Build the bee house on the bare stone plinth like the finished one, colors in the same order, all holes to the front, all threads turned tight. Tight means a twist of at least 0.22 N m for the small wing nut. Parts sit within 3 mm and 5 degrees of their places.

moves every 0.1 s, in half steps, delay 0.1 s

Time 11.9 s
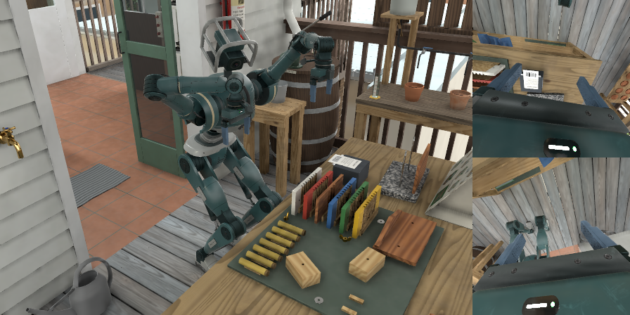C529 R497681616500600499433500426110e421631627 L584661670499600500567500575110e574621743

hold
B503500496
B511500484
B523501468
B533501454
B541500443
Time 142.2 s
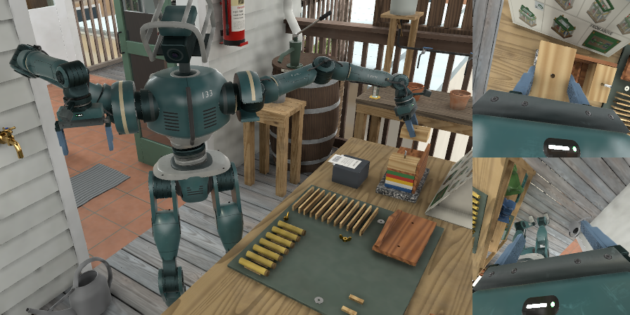C529 R395636508500600500402500482110e342586562 L672686630536591478448500415059e578624644

L500508500
L500508500
L500508500
L500508500
L498504499
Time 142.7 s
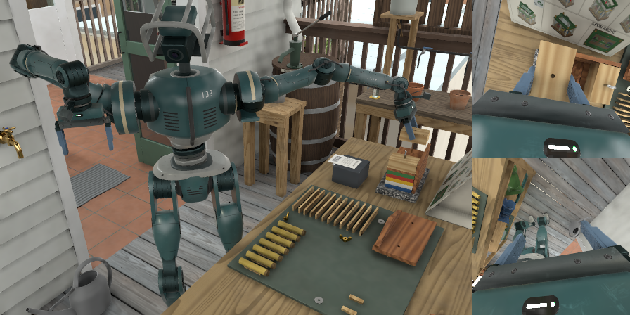C529 R395636508500600499402500482110e342586562 L672689630536591478448500415059e578625644

L498502499
L501500498
L503500499
L504502502
L500502504
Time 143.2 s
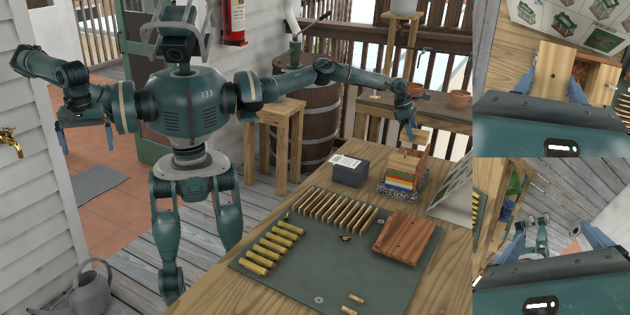C529 R395636508500600499402500482110e342586562 L672690630536591478448500415059e578625644

L498502504
L496500500
L498502499
L500506500
hold
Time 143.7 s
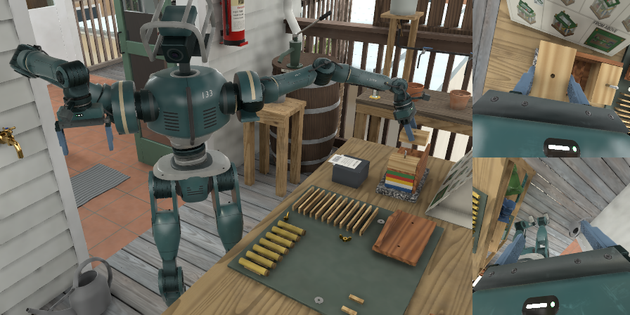C529 R395636508500600500402500482110e342586562 L672690630536591478448500415059e578625644

hold
L501498498
hold
L500504500
L500520500
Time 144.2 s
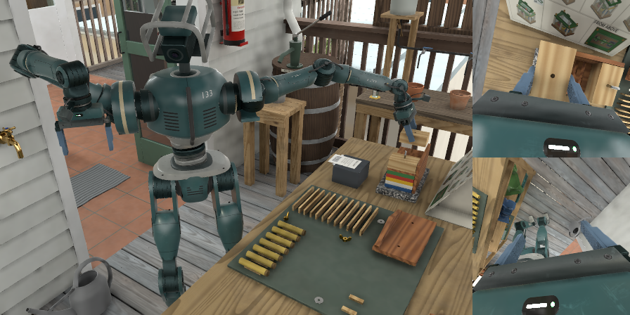C529 R395636508500600500402500482110e342586562 L672691630536591478448500415059e578626644

L500534500
L501542498
L501540498
L500530500
L500520500500500500515
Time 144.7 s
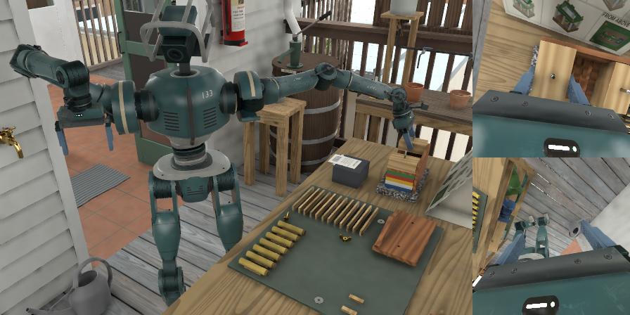C529 R395636508500600499402500482110e342586562 L672700630536591478448500415059e580630642

L500510500
hold
hold
hold
hold
L500480500
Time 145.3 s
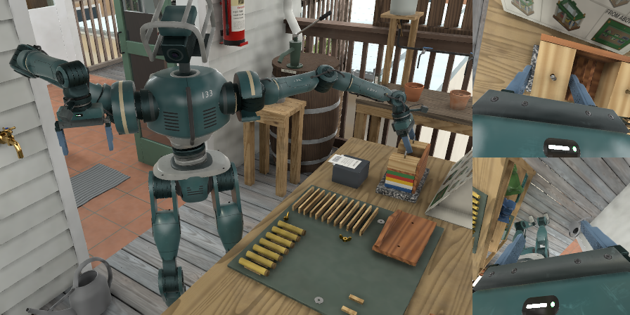C529 R395636508500600499402500482110e342586562 L672702630536591478448500415074e580631642

L500458500
L497444501
L497438501
L499446502499500502500
L500460500
